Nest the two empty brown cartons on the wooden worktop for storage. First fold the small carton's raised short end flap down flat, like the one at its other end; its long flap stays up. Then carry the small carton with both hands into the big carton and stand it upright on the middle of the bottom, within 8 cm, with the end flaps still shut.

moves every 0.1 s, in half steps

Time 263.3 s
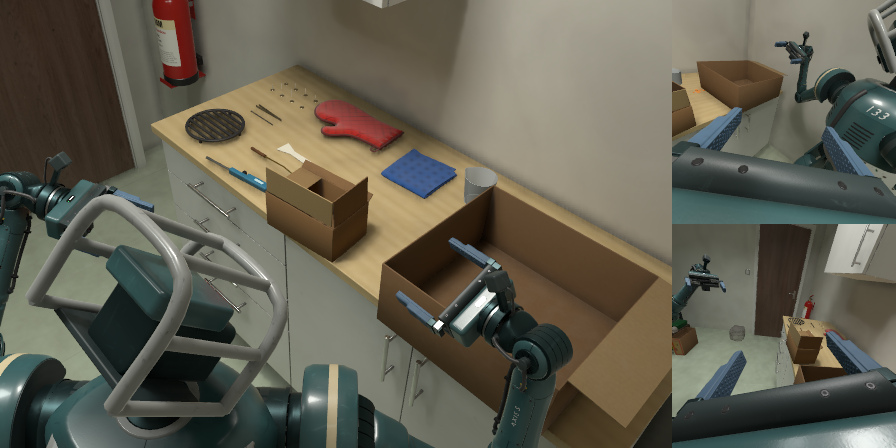C542 R539672418439510579571462560110e566739359 L420677443595518473473498404110e346725415

hold
R500494500 L500494500
R500480500e500480500 L500480500e500482500
R500464500e500464500 L500464500e500464500
R500452500e501452501 L500452500e500452500
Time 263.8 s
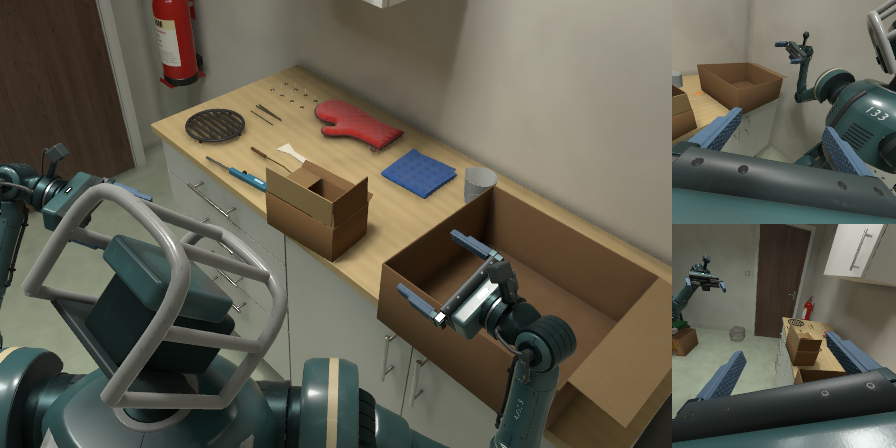C542 R539667418439510579571462560110e567735360 L420672443595518473473498404110e346721415

R500450500e504450501 L500450500e500452503
R500452500e503452500 L500450500e500452503
R500462500e496462499 L500462500e500460497
R500478500e491478498 L500480500e500476494
hold
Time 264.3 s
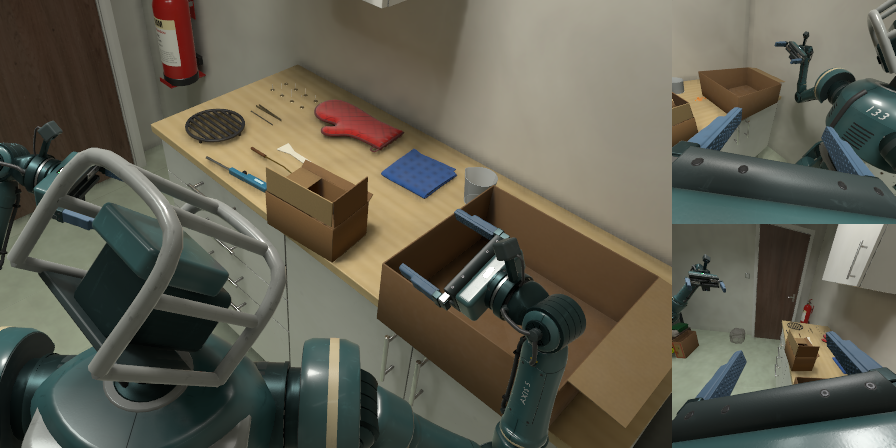C542 R539657418439510579571462560110e567724359 L420662443595518473473498404110e346710415

hold
hold
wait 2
R500500500
R500500503499500501500
R500500506497498503500
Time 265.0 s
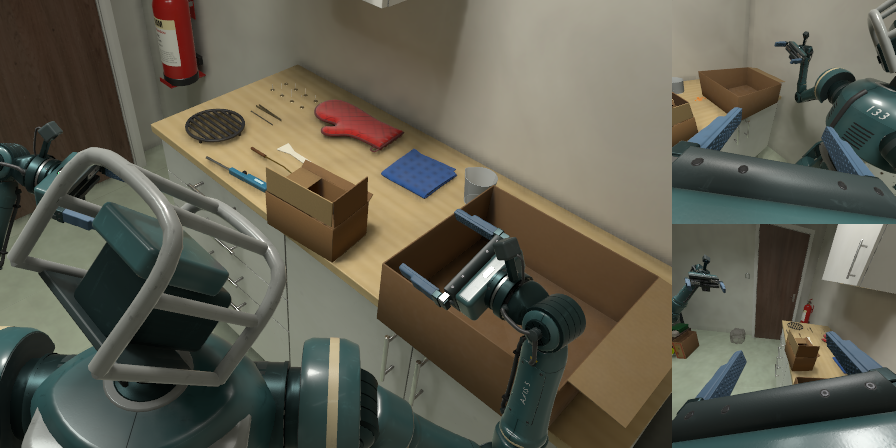C542 R539657418439510579571462560110e566724359 L420662443595518473473498404110e346710415

R501500511495498506500e501500511
R500500518495498509500e500500518
R498500523493496510500e498500520
R499502526491496510500e500498521
R497502530488496513500e500496524
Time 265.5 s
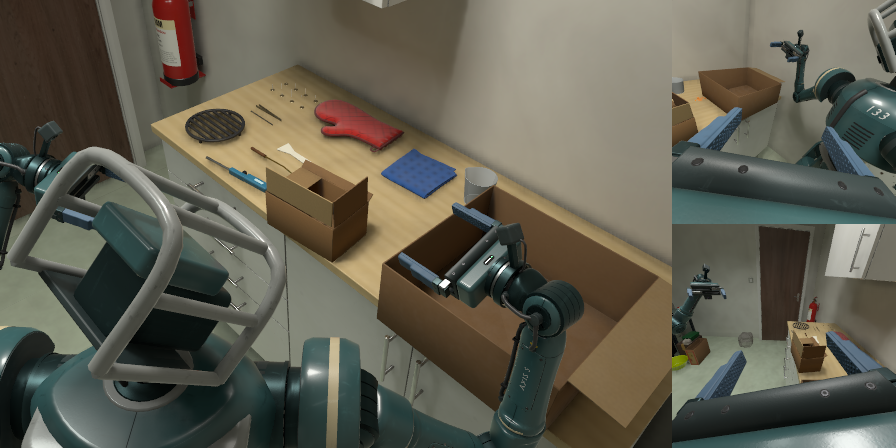C542 R539658423436510576571473564110e566724363 L420662443595518473473498404110e346710415

R495502536487494515500e500496527
R492502542484494515500e502494531
R491504546481494515500e502492534
R487506550480494517500e501492535
R485508556478494515500e499490537
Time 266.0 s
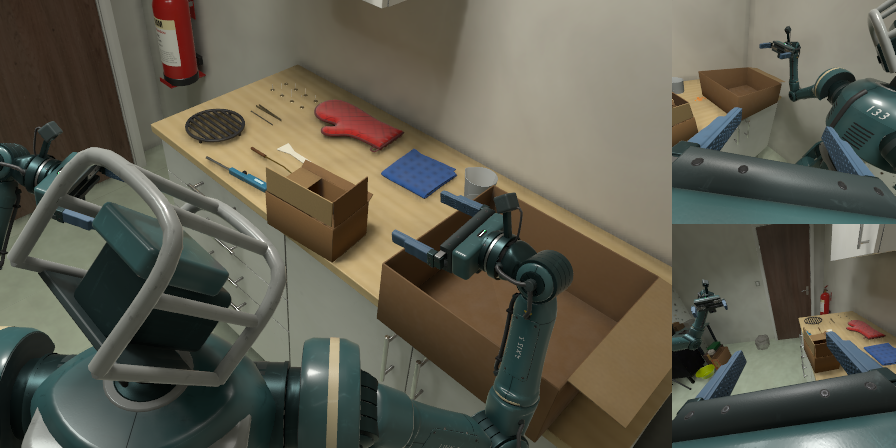C542 R536659435429513570570494571110e567722372 L420662443595518473473498404110e346710415

R481510558475496516500e499488540
R477512562473496516500e498486541
R472514564471496514500e498482544
R470516567469498510500e498478544
R466520569468500509500e498476544
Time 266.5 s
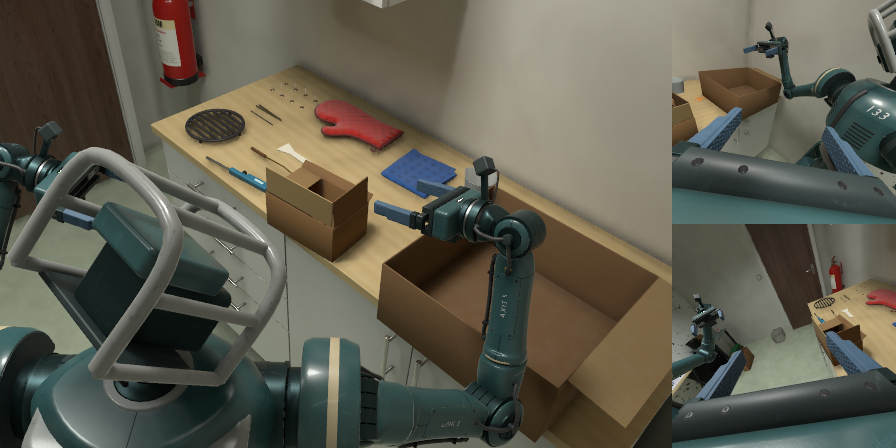C542 R528662452425522563566521572110e566717383 L420662443595518473473498404110e346710415

R463524569466500508500e498474544
R460528569465502506500e498472541
R460532569463506502500e498468541
R460536566463508499500e497466540
R464540564463510496500e498464538
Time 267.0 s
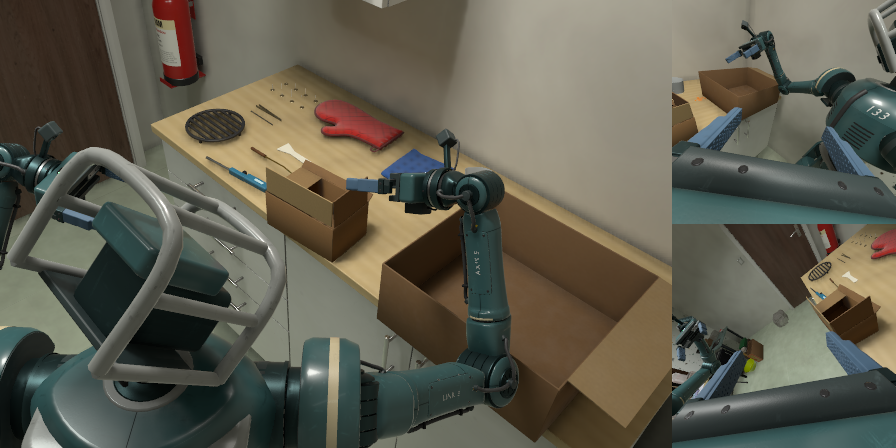C542 R517670470427540555568544559110e566709394 L420662443595518473473498404110e346710415

R468544563464514495500e498462536
R474548560464518492500e498460533
R481550558465520491500e497458530
R489552554468522488500e499454528
R500554551471526485500e500454524
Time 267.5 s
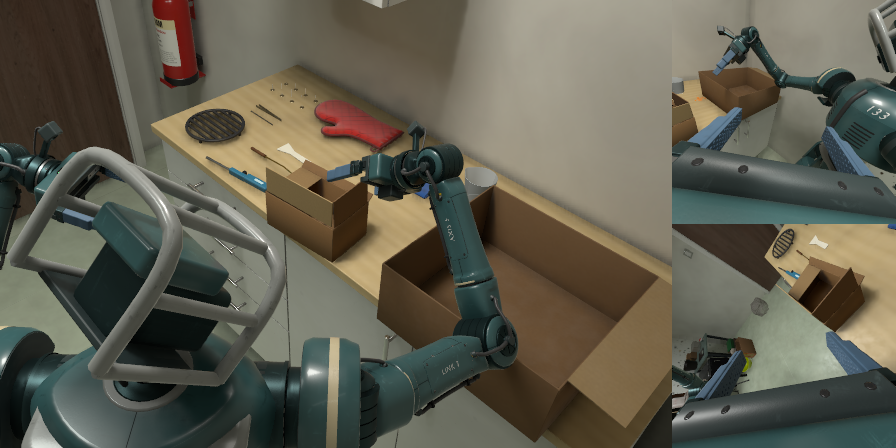C542 R512684485441563550580551531110e565698403 L420662443595518473473498404110e346710415

R511552548472530483500e500454521
R521550546473532482500e498452520
R532548542478532480500e498454517
R542544537480534480500e499454513
R553540531483536480500e500458508
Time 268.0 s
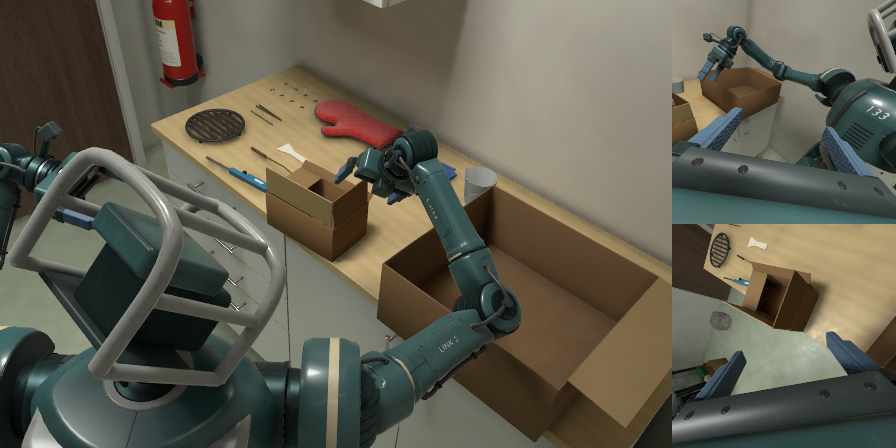C542 R519696496468582548592539495110e565686408 L420662443595518473473498404110e346710415

R561534528487536478500e502458504
R567528525490536478500e499460507
R572520521492536479500e500460503
R576516517493536481500e501464501
R580510513496536480500e500464500 Le499500499
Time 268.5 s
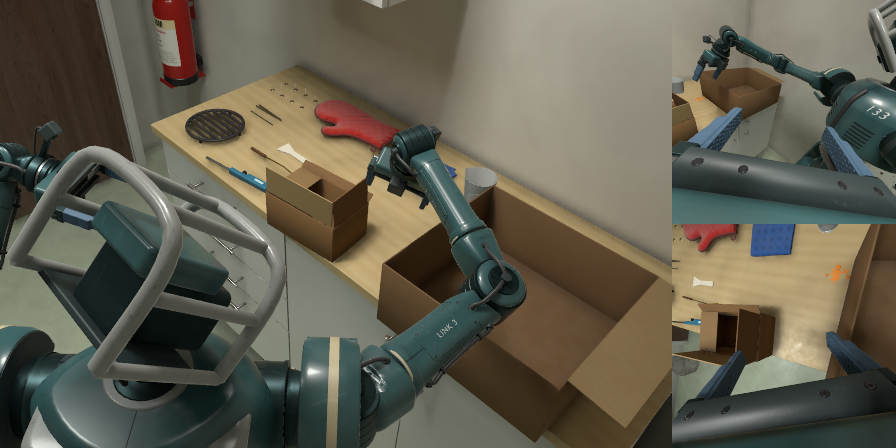C542 R538703502501589546590519462110e564676409 L420662443595518473473498404110e346710415

R580506507497534479500e501468496
R578498506499530480500e500468497
R574494502501528484500e500472500
R569492500502526486500e501474496
R565492496502524486500e501478496
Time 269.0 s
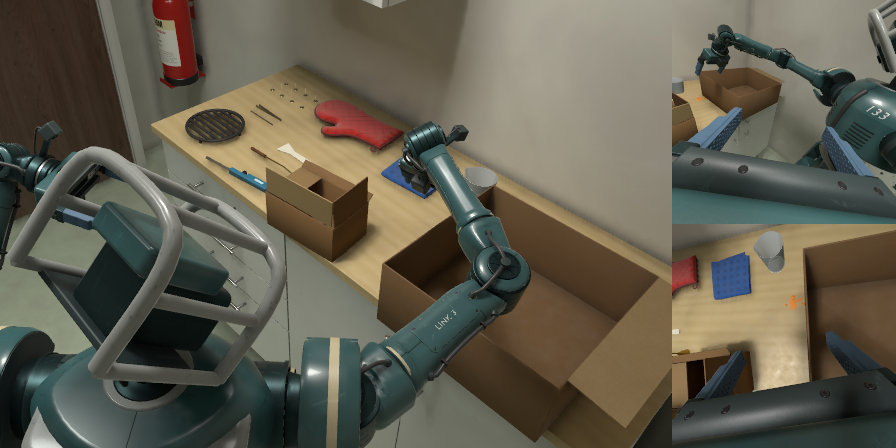C542 R558702503526586543579506439110e565668408 L420662443595518473473498404110e346710415

R559490497502522486500e499478499
R551490494502520489500e500482497
R542490495502516491500e501488496
R534492495502512491500e501490496
R525494496501508493500
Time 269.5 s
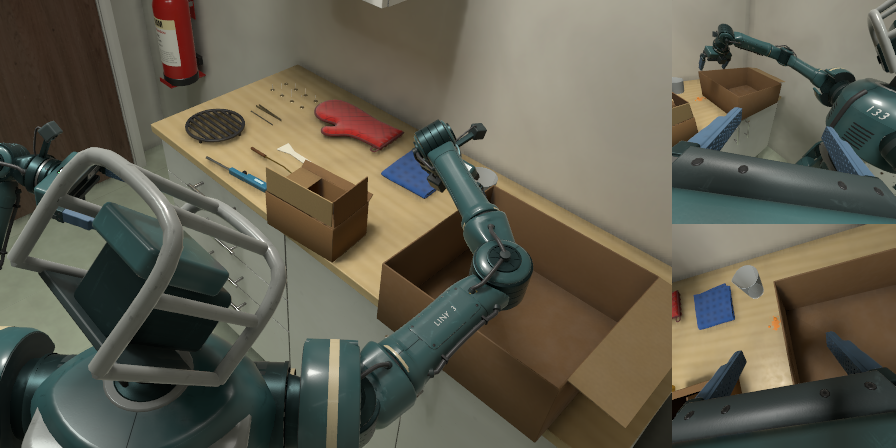C542 R569699502540582540569501428110e565664408 L420662443595518473473498404110e346710415

R515496498
R508498500501502499500
hold
hold
R501516501499500501460
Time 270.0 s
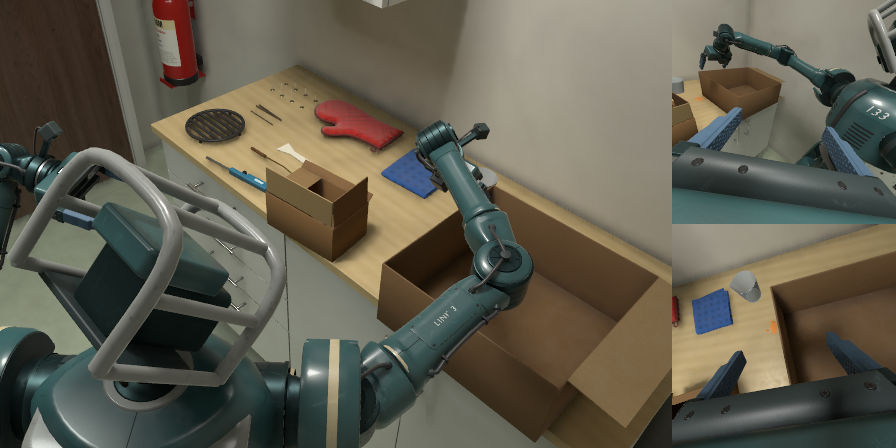C542 R571699502542582540569500427110e565664407 L420662443595518473473498404110e346710415

R506538503499502501460
R510564507499502499460
R513578509499502499460
R512578511500500500460
R512568508500500500460
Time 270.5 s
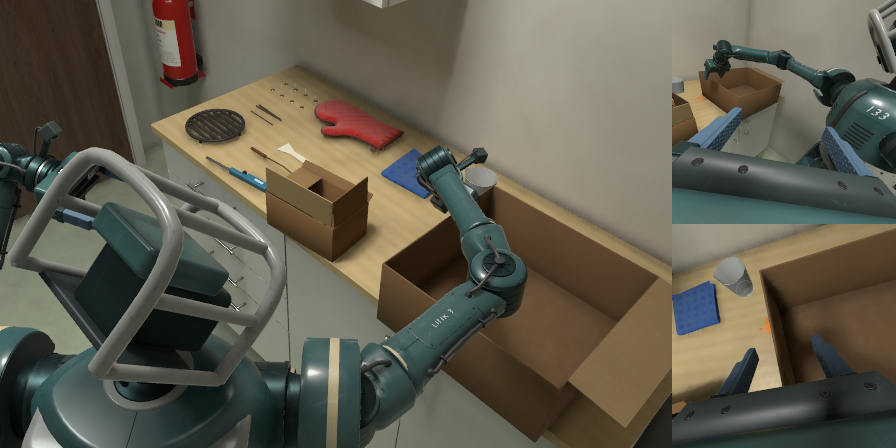C542 R574716504542582538568500426069e565670409 L420662443595518473473498404110e346710415

R506550505500500500460
R503532503500500500460
R501516501500500500460
R501506501500500500460
R499500501500500500463
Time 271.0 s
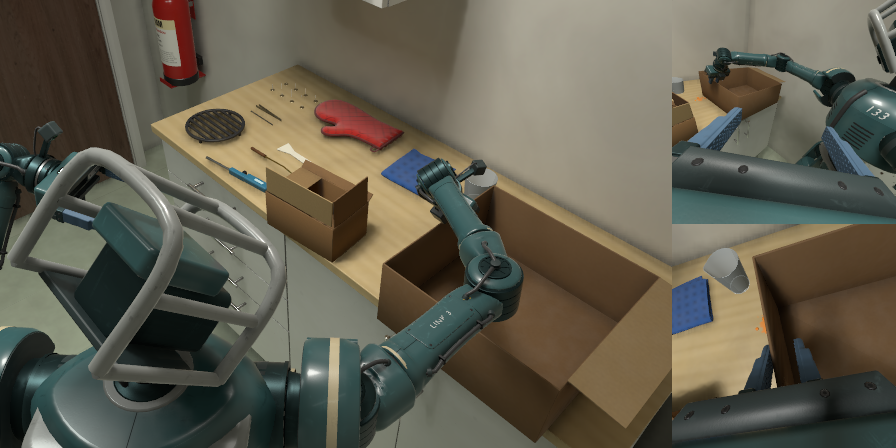C542 R574723505542582538568500426024e564673409 L420662443595518473473498404110e346710415

hold
hold
R501500499
hold
hold
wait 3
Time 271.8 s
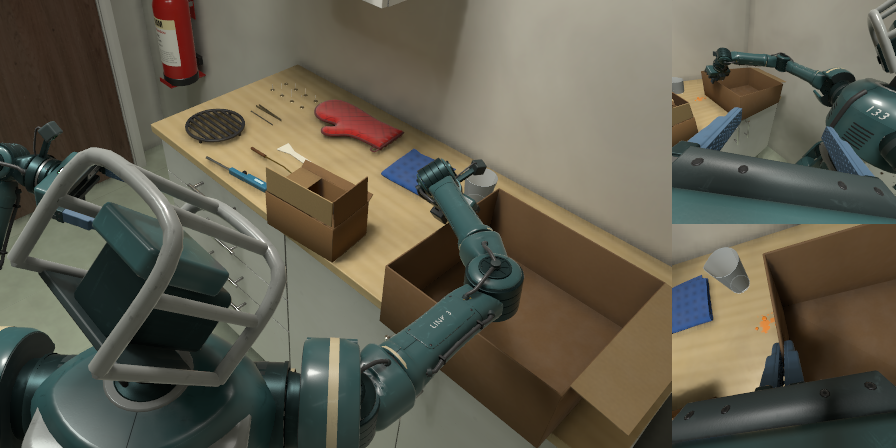C542 R574723505542582538568499427004e564673409 L420662443595518473473498404110e346710415

R494500492
R485500484
R474500472
R465500464
R457500461
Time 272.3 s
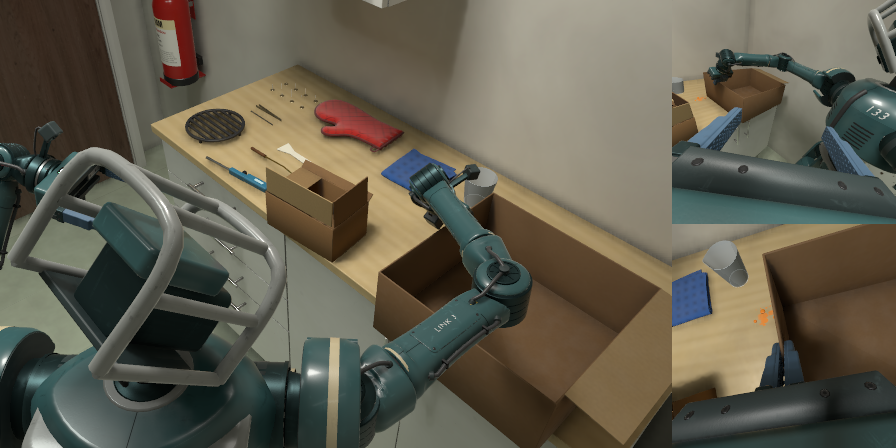C542 R569722500542582538568499427004e567672406 L420662443595518473473498404110e346710415

R453500463e512492484
R446500473e504488493
R443500486501500501500
R441500509
R443500527
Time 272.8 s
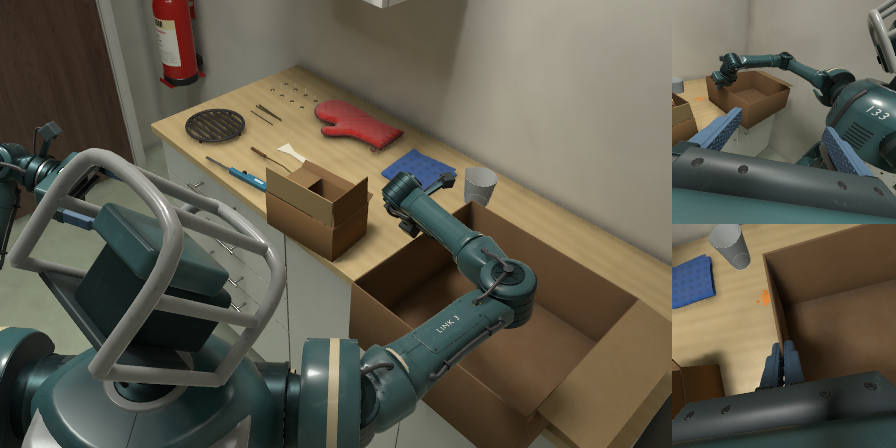C542 R556722494542582538568499427004e567671406 L420662443595518473473498404110e346710415

R453500538501500501500
R460500539501498501500
R472500534
R480500525
R491500513501498501500
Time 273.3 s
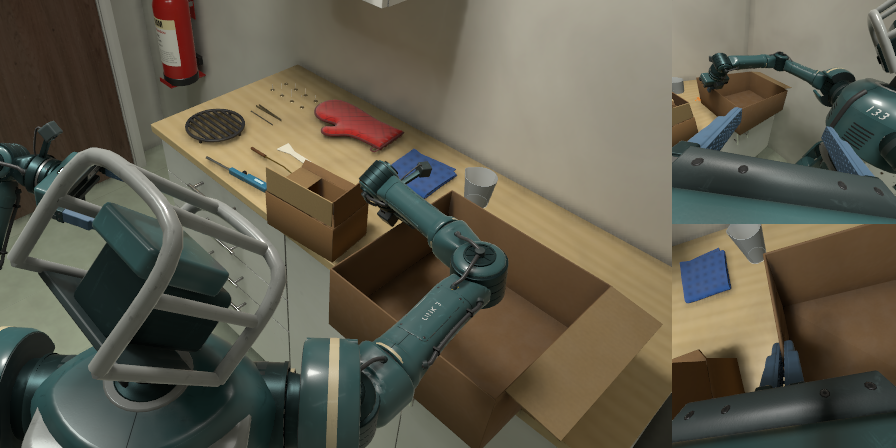C542 R547722503542582538568499427004e559671415 L420662443595518473473498404110e346710415

hold
R499500501
hold
R499500501501498501540 L501500501500500500460
R499500501501498501540 L505504507500498500460
R501500501501500501540 L512508513500498503460
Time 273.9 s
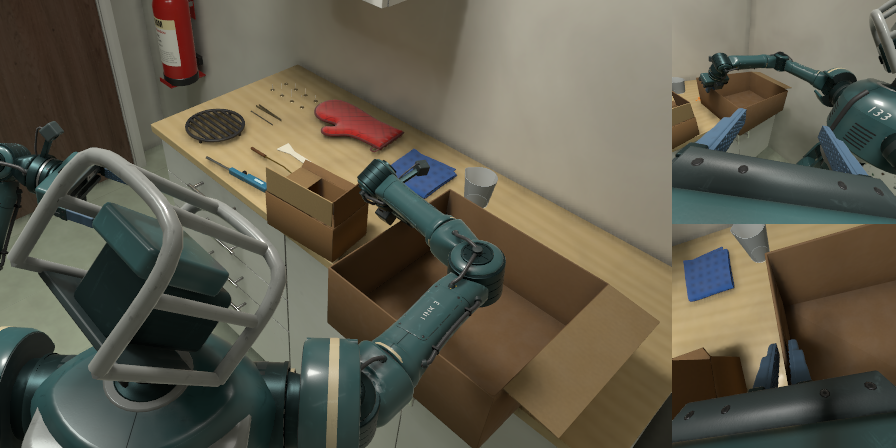C542 R546722503541582539569500428019e559671415 L421663444595518474474498403095e346710415

R503500500500500500535 L523516526500496506460
L533522535502494507460
L541528544502492510468
R500498500 L545532551502490510500
R499486499 L548534554502490510500
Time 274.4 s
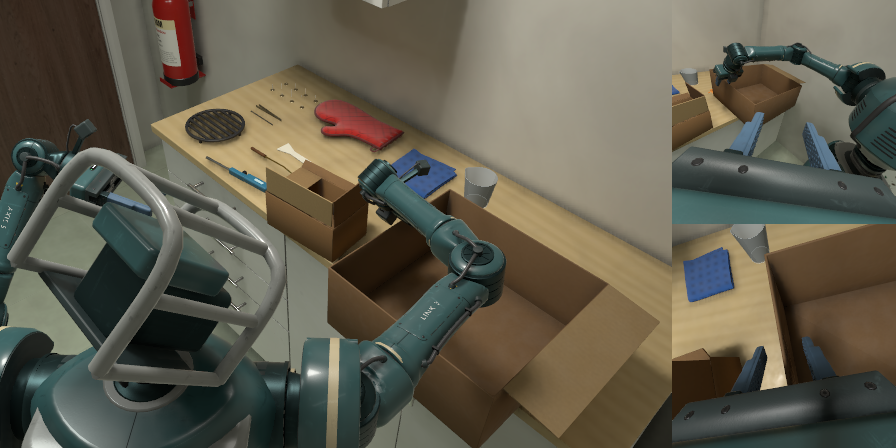C542 R546722503542582539569500428049e559671415 L431670455594526480480498402050e351709419

R496470496 L548534554502490510500
R493448493 L546532554503490511500
R490434493500500503460 L546532554503490511500
R483434498502498507460 L547532553502490510500
R478448504504496514460 L547532553502490510500
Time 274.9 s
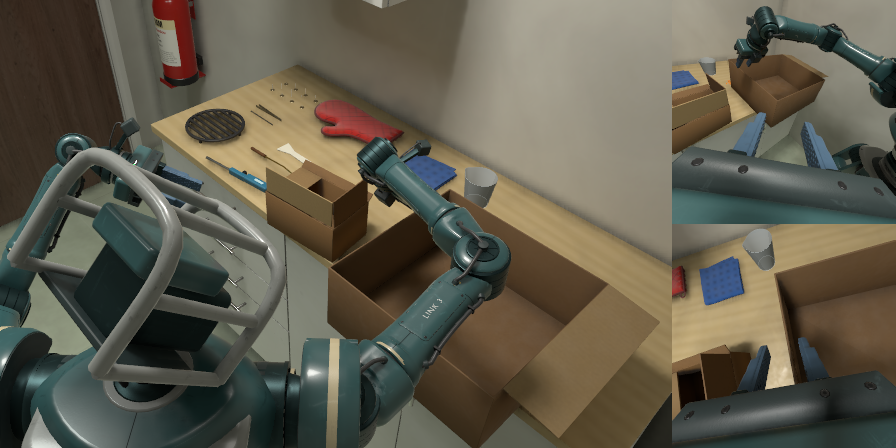C542 R543708502538583540570503428035e559666414 L443678469593535488488498401049e359706425

R470468513506492524460 L547534553502490510500
R467482519506490529500 L547532555503490511500
R464490522507490531500 L547534555502490513500
R463490523509488532500 L546532554502488510500
R463490523509488535500 L545532551502488510500
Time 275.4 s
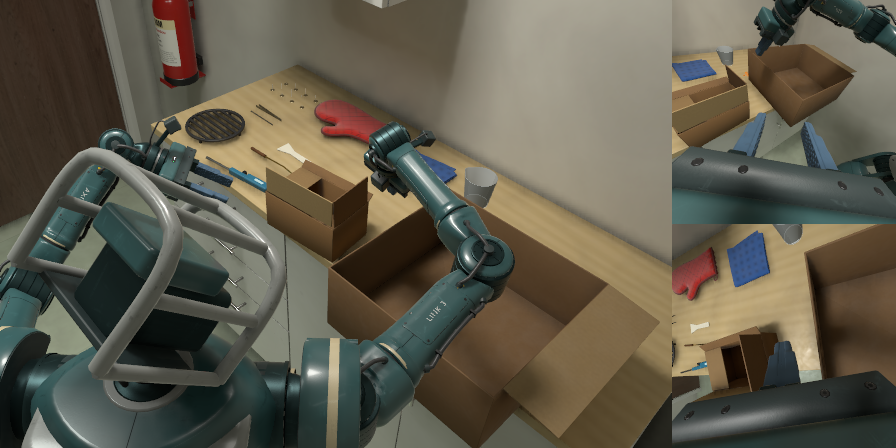C542 R534703507511587548572526436000e560667413 L456687483590544497497499400049e369702431

R463492523509490532500 L547532553502490510500
R470506524506492527500 L547532555503490511500
R479526527504492520500 L546532554502490510500
R489548530503496511500 L541528547502490510500
R496562529 L536524540503492508500
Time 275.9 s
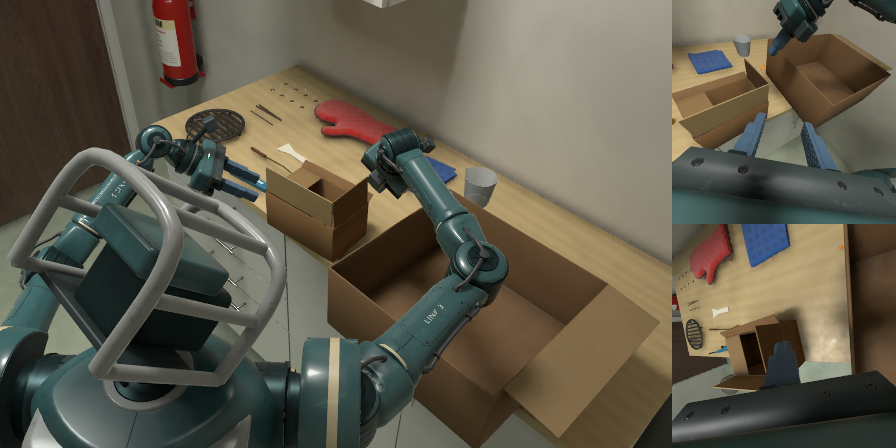C542 R528710514492586551569542441000e559672415 L467695496585553504505501400049e381697436

R498556523501500501500 L526518531503494505500
R502538515 L517512520500496503500
R500518508 L508506509
hold
L499500501501498501500
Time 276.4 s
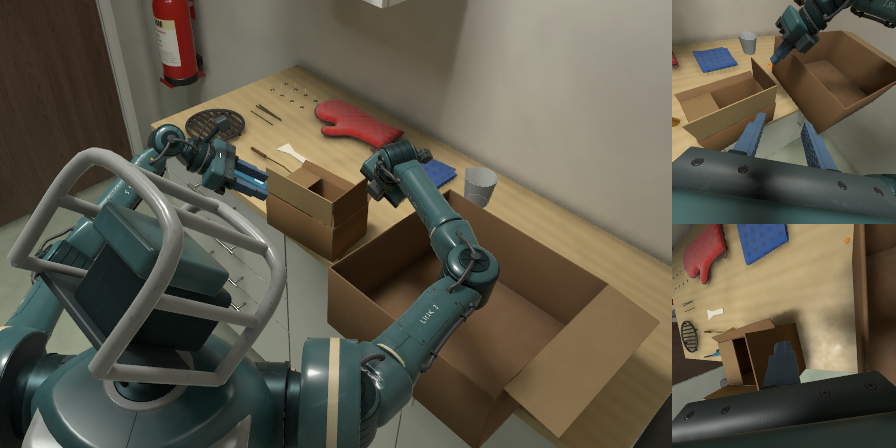C542 R528717517492585551569542442000e556676417 L471697500584554507507502400049e386694437

hold
L499500499500500500500
R499500501
R489508506
R475516516e483500517
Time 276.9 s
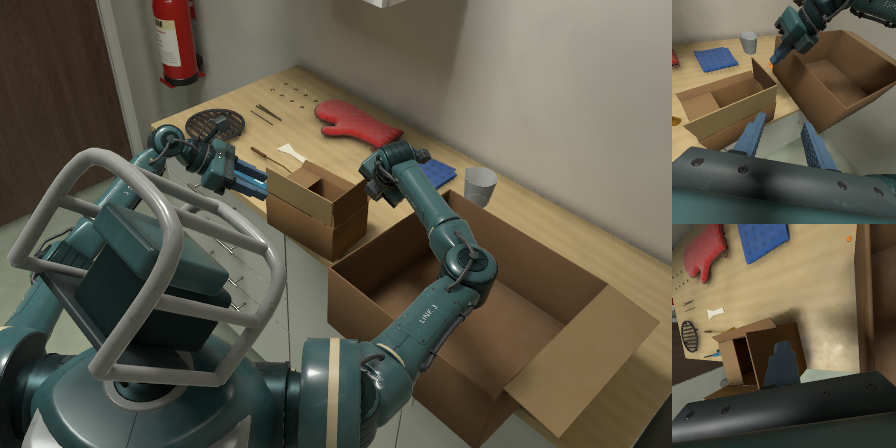C542 R526718518492585552569542442000e556676418 L470697500584554507507502400049e386695437

R460524526500498500500e466500529
R450522535
R446520540
R450518541
R455524538
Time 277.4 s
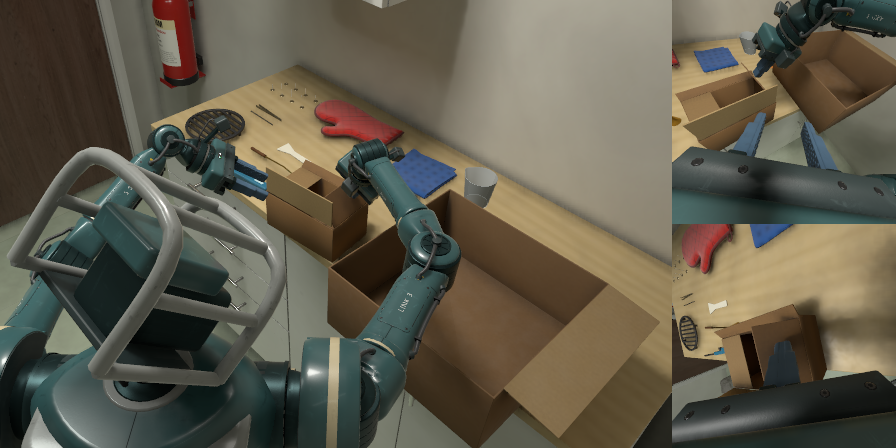C542 R514723527491585551570542442000e543677426 L470698500584554507507502400049e386695437

R459532533500500500500
R469540526
R478542518
R489536509
R496526504
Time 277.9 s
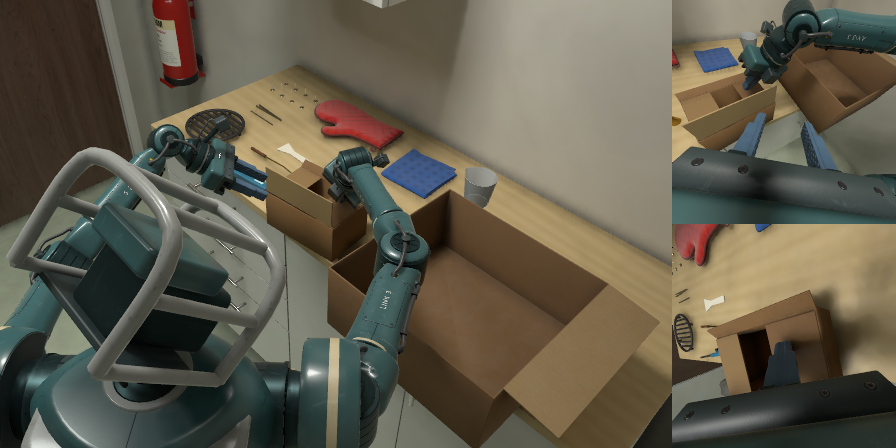C542 R508731532491585552570543442000e532681431 L470697499584554507507502400049e386694437

R496522502
R496522502
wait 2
R499512501497500497500
R500500500497500492500
R504482498498502487500
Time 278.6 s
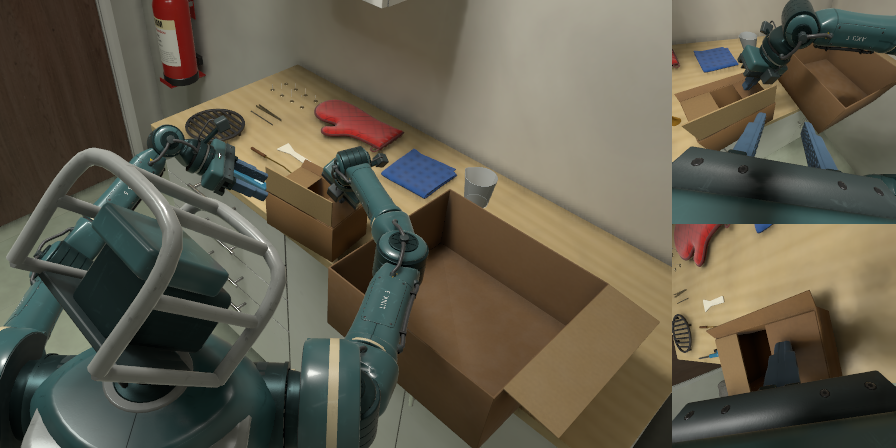C542 R508731532493586551571540442000e531681431 L470698500584554507507502400049e386695437

R508468497499504483540
R513468498499504480540
R510480501499502480540
R509494502499502480540
R507498504499504480540
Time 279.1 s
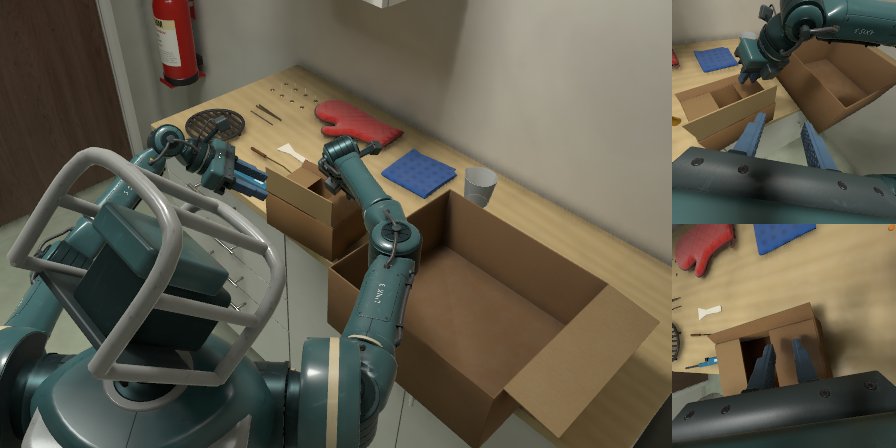C542 R510726532509586551575528440029e528676432 L470697500584554507507502400049e386694437

R510500504499504480540
R507502504499504480540
R509504502499504480540
R506502503499502483540
R506500503499502486540
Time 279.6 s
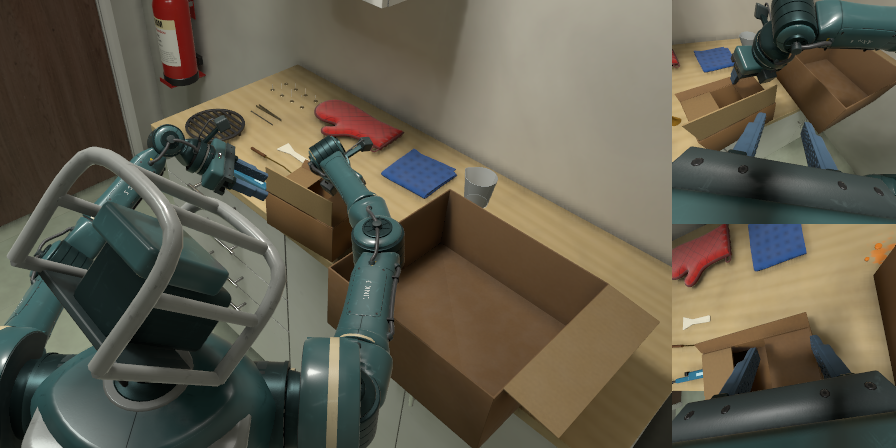C542 R512726533525583550577514437074e522676434 L470697500584554507507502400049e386694437

R504500501499502489536
hold
hold
hold
hold
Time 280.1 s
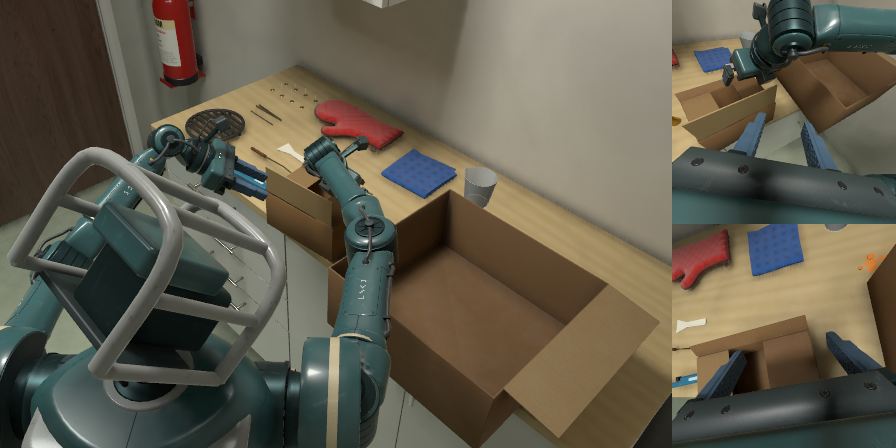C542 R513726533530582549577510437110e519676435 L470697500584554507507502400049e386695437

R501510501
R503524503
R506540505
R509550505
R511548499499500499500
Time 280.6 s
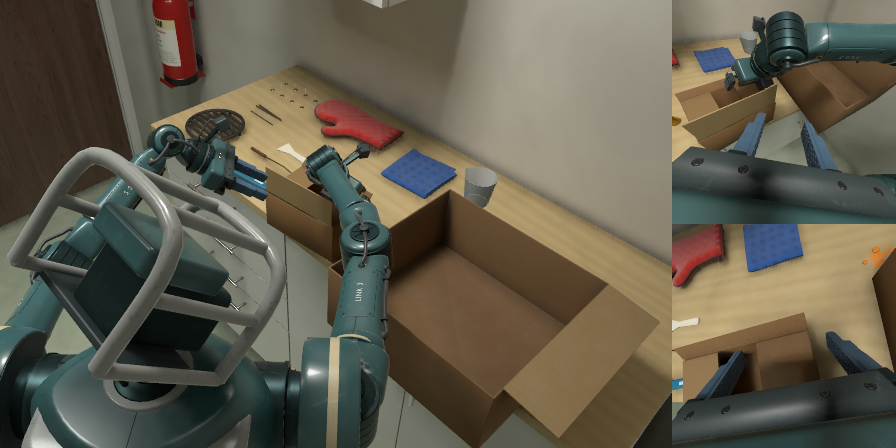C542 R514733534530582549577510437110e517680435 L470697500584554507507502400049e386695437

R517538493497500495500
R525520484494500492500
R530504478491500489460
R526494480492500491460
R515496486494500495460
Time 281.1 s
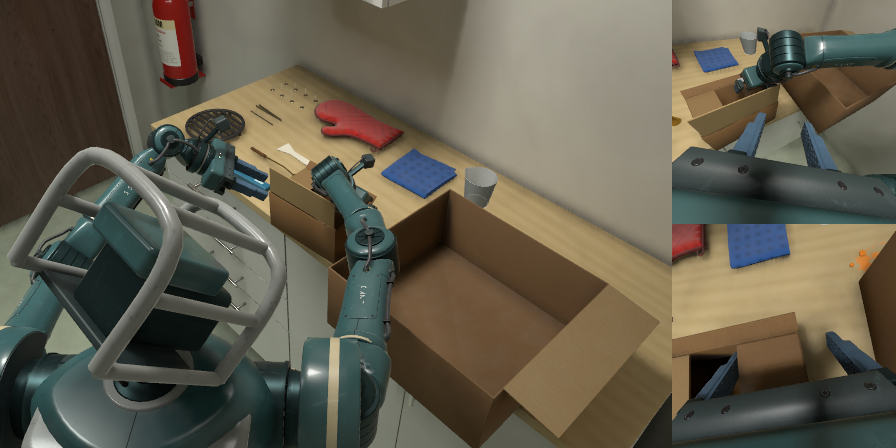C542 R520738531536582545577501437110e521681434 L470697500584554507507502400049e386694437

R508498494
hold
R501500499500500500460
R500500500500500500460
R500500500500500500460
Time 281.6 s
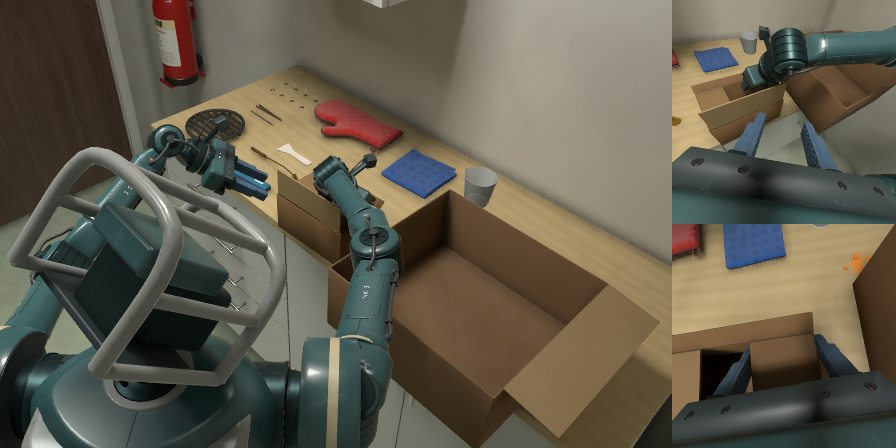C542 R521738530536582544577500436079e522681434 L470697500584554507507502400049e386695437

R499500501500500500490
R499500501500500500490
R500500500500500500490
hold
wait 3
R501500501500494500500 L503502500500500500506
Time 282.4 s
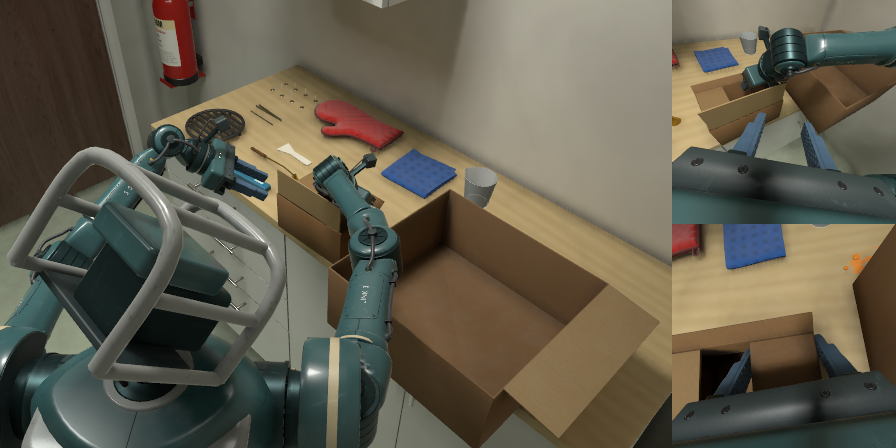C542 R521738530536582544577500436078e521681434 L470697500584554507507502400049e386695437

R503500503500488500500 L504504501
R507500504500480500500 L509508502
R507500507500474500500 L510510501500498500500
R509500508500470500500 L514514499
R506500508500468500500 L517518499
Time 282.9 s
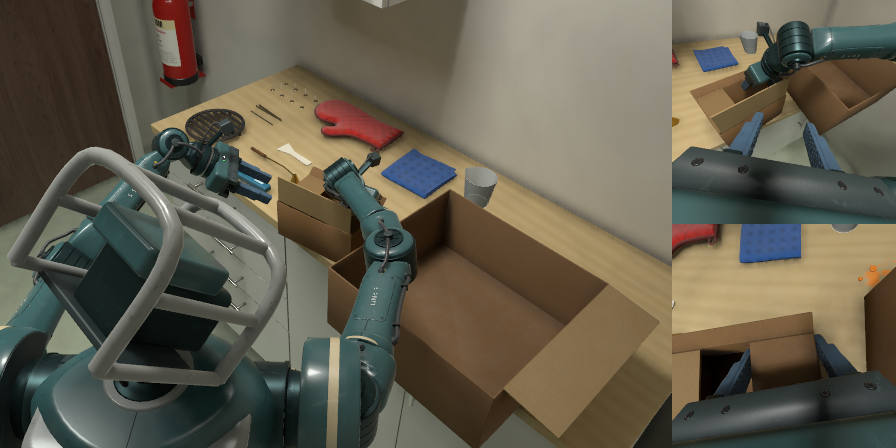C542 R522738531528582550588500452078e528681432 L473700500584554508508502400055e387695437

R506500508500466500500 L520520502500498500500
R506500508500466500500 L521522500
R505500507500468500500 L521522500500498500500
R502500507501468499500 L521522500500498500500
R502498507501468499500 L520520502
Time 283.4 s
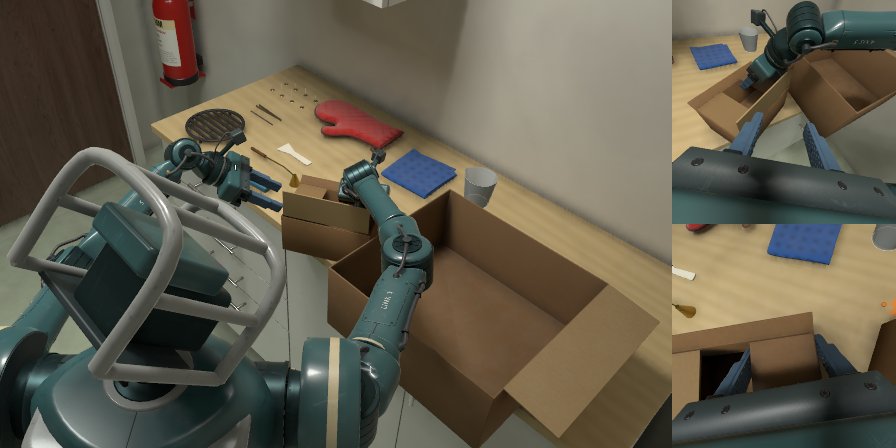C542 R523738533511582555598500480078e535682430 L478705500583554509509502400055e391697436

R500500506500468500500 L518518500500498500500
R500500506500468500500 L516516501
R499500504500470500500 L513512501
R499500501501476499500 L507508501
R499500501501484499500 L506506500
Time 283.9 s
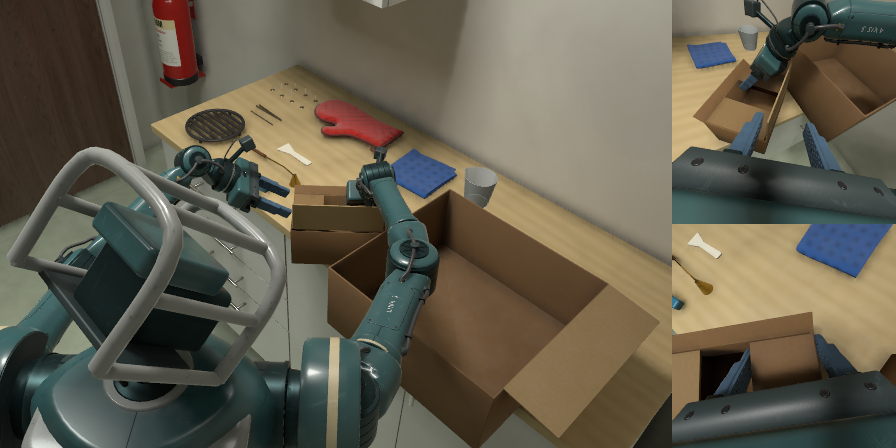C542 R523738534496583556600500507078e537684429 L482709500583554510510502401055e393698436

hold
hold
hold
L506504503
L514512505500502500500
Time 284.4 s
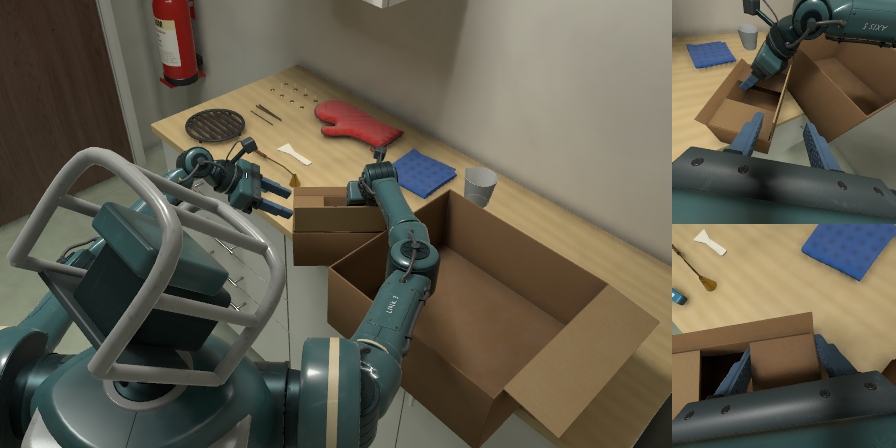C542 R523738534494582556599500510078e537684429 L483710500583554509510502401055e394699436

L526520510500506500500
L532526512500510500460
L535528512500510500460
L530524511500508500460
L520516507500504500460
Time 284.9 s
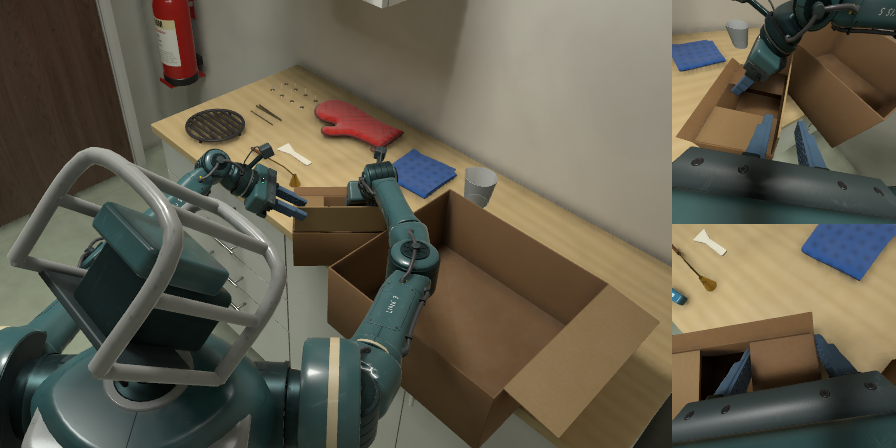C542 R523738534494582556599500510078e537684429 L491716503584555503502501400027e407693436

L510508504
hold
hold
hold
R500500500500500500500
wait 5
